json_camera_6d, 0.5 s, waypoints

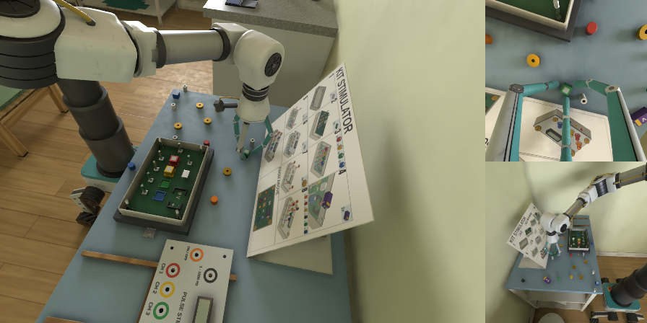R 12 -30 713, -8 61 79, 40 -70 59, 35, tips 0 -24 200, 21 12 200, -20 12 200. Base. Camera 557, 8 -62 -78
{"arm": {"position": [0.012, -0.030, 0.713], "rotation": [-0.913, -0.362, 0.189, 0.400, -0.702, 0.589], "gripper": 0.035, "thumb": [0.000, -0.024, 0.200], "index": [0.021, 0.012, 0.200], "middle": [-0.020, 0.012, 0.200]}, "base": [0.000, 0.000, 0.000]}

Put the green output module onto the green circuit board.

{"arm": {"position": [0.012, -0.030, 0.714], "rotation": [-0.913, -0.361, 0.189, 0.400, -0.702, 0.589], "gripper": 0.019, "thumb": [0.000, -0.015, 0.200], "index": [0.014, 0.007, 0.199], "middle": [-0.013, 0.008, 0.200]}, "base": [0.000, 0.000, 0.000]}
